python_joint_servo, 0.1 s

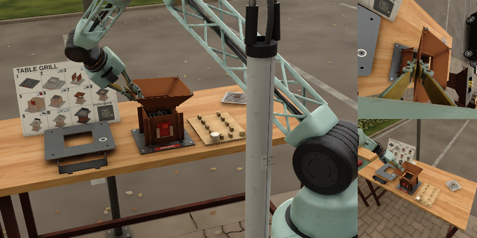R joints -34 47 83 -46 64 55, 873 306 190, 31 -58 -75, -1 -79 61, 4. Torso joints 150. Camera -765 568 852, 88 -23 -42, -27 -96 -5
arm.servo_j([-0.597, 0.822, 1.457, -0.811, 1.120, 0.961])
arm.gripper.move(0.004)
torso.move(0.150)

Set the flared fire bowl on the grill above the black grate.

arm.servo_j([-0.604, 0.840, 1.450, -0.826, 1.139, 0.968])
arm.gripper.move(0.000)
